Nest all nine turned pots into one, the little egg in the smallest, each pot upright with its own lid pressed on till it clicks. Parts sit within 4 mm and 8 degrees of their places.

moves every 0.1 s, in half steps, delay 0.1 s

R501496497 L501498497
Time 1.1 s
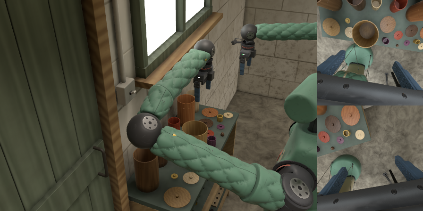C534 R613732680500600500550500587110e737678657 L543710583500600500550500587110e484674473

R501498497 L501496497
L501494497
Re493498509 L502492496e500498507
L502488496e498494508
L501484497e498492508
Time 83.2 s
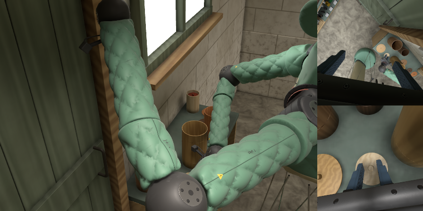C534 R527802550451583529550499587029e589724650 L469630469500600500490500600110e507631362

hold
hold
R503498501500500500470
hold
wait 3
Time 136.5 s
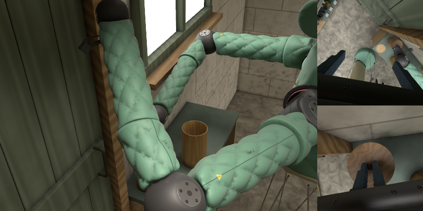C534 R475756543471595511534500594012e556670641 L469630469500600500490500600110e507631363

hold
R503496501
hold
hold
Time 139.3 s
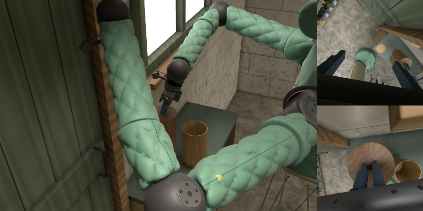C534 R499709555471595511534500594012e574641660 L469630469500600500490500600110e507632363

R570448551e560480541
R577466559e570492547
R581484561e576502550
R581500561e580508548
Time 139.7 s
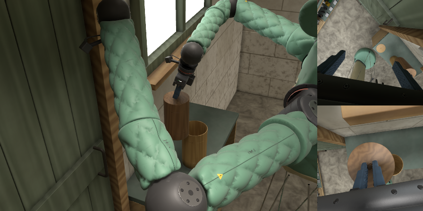C534 R514698565471595511534500594012e589636671 L469630469500600500490500600110e507631362

R573508556e578512544
R560510546e562518533
R549508536e550516526
R532504523e530514515
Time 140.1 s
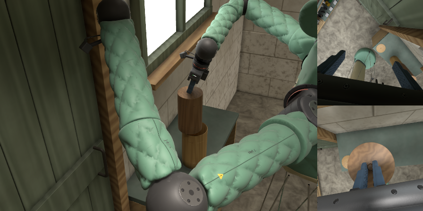C534 R529701577471595510534500594012e606638681 L469630469500600500490500600110e507631362

R520502514e521510511
R511498507e509504504
Re500506500
hold
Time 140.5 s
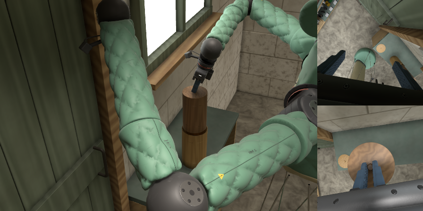C534 R533703581471595511534500594012e612639683 L469630468500600500490500600110e507632362

hold
hold
hold
hold
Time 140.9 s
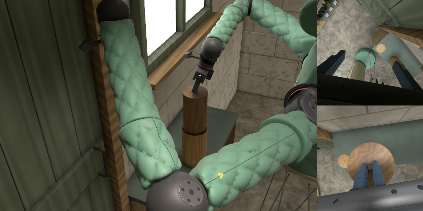C534 R533702581471595511534500594012e612640683 L469630469500600500490500600110e507631362

R504498500501500502500
R507504500
R507512500
R507518500
R504532500e493522500
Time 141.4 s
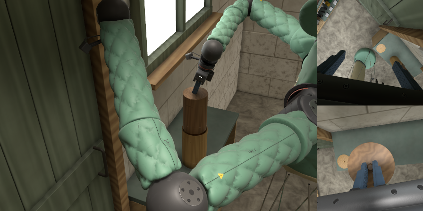C534 R534705581470595511534500594012e612641684 L469630469500600500490500600110e507631362

R503550501e489534497
R503576501e487550498
R504596500e487562498 Le492500507
R504608500e485570498
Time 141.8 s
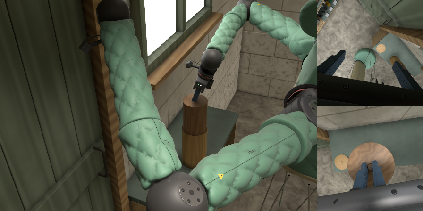C534 R533716581470595511534500594012e610648684 L469630469500600500490500600110e507631362

R504606500e488568496
R505606501e490564494
R505596501e490562492
R504578500e494554494
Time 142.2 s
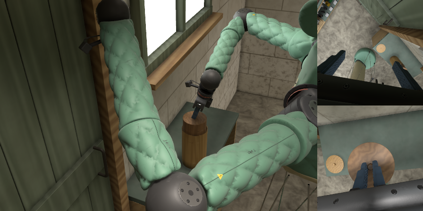C534 R533741581471595511534500594012e608662683 L469630469500600500490500600110e507632362

R504562500e493542492
R504538500e493526492
R504522500e494518494
R503506501e495508496
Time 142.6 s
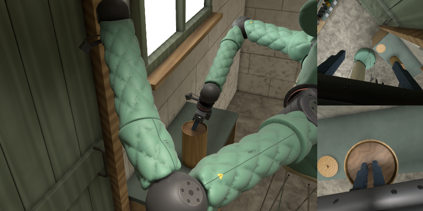C534 R534755580471595511534500594012e607671682 L469630469500600500490500600110e507631362

Re497500499
hold
hold
R503494501
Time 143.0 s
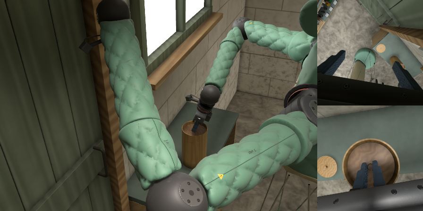C534 R534757580470595511534500594012e607672682 L469630469500600500490500600110e507631362

hold
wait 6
R503498501500500500515
hold
hold
